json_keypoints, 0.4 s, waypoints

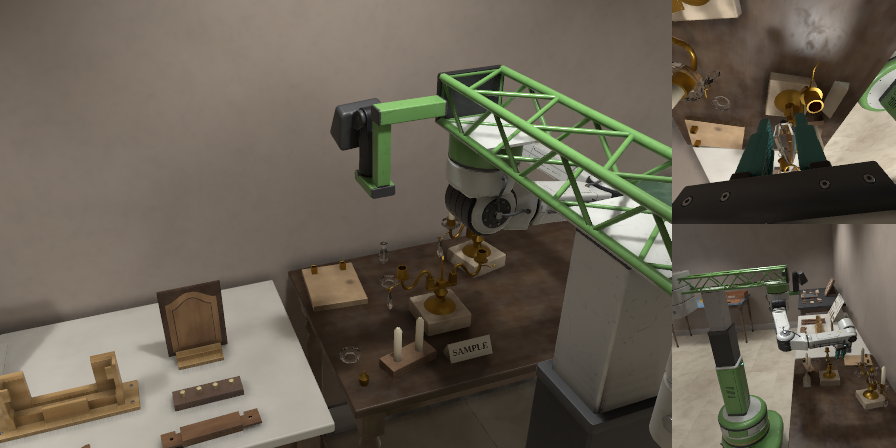R 681 -220 1041, -12 32 -94, -94 -34 0, 28. Base. Camera -704 649 1947, 83 -27 -49, -33 -94 -3
{"arm": {"points": [695.3, -258.9, 1153.5, 703.7, -212.0, 1040.8, 659.0, -228.4, 1040.8]}, "base": [0.0, 0.0, 0.000]}

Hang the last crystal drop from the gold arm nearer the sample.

{"arm": {"points": [636.0, -356.5, 1034.7, 655.2, -295.6, 930.7, 610.2, -297.8, 930.8]}}
